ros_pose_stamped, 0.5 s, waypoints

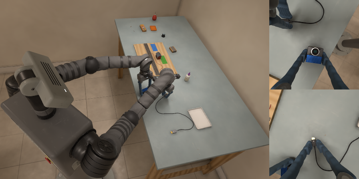R 705 -200 40, 26 -5 -96, -16 -99 0, 15. L 641 -72 25, -8 -24 -97, -94 33 0, 48. Camera -88 -428 1060, 53 32 -79, 61 -78 9
right_pose: {position: {x: 0.7049, y: -0.1997, z: 0.0395}, orientation: {x: 0.988, y: -0.077, z: 0.133, w: 0.012}}
right_gripper: {position: 0.0152}
left_pose: {position: {x: 0.6411, y: -0.0716, z: 0.0247}, orientation: {x: 0.572, y: -0.810, z: 0.076, w: 0.106}}
left_gripper: {position: 0.0482}

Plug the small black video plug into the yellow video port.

right_pose: {position: {x: 0.6638, y: -0.1839, z: 0.0393}, orientation: {x: 0.968, y: 0.216, z: 0.126, w: -0.027}}
right_gripper: {position: 0.0002}
left_pose: {position: {x: 0.6411, y: -0.0715, z: 0.0247}, orientation: {x: 0.572, y: -0.810, z: 0.076, w: 0.106}}
left_gripper: {position: 0.0384}
